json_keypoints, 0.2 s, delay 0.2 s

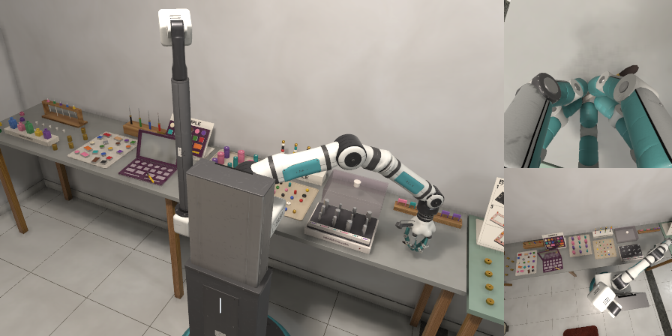R 395 -605 56, 0 0 -100, 93 -37 0, 13, tips 0 -13 147, 13 -5 147, 8 12 147, -8 12 147, -13 -5 148. Base. Camera -1024 -464 1219, 77 32 -55, 41 -91 4
{"arm": {"points": [394.9, -604.7, 176.5, 379.8, -599.1, 56.5, 410.0, -611.2, 56.5], "thumb": [0.0, -13.5, 146.8], "index": [13.4, -5.0, 147.3], "middle": [8.3, 12.0, 147.4], "ring": [-7.9, 12.3, 147.4], "little": [-13.3, -4.6, 147.7]}, "base": [0.0, 0.0, 0.000]}

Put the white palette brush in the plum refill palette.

{"arm": {"points": [411.7, -526.3, 223.4, 404.6, -518.6, 103.4, 418.0, -533.4, 103.4], "thumb": [0.0, -13.4, 146.8], "index": [13.3, -1.9, 146.2], "middle": [7.3, 8.1, 145.5], "ring": [-7.9, 8.4, 145.4], "little": [-12.5, -2.0, 147.2]}, "base": [0.0, -0.1, 0.000]}
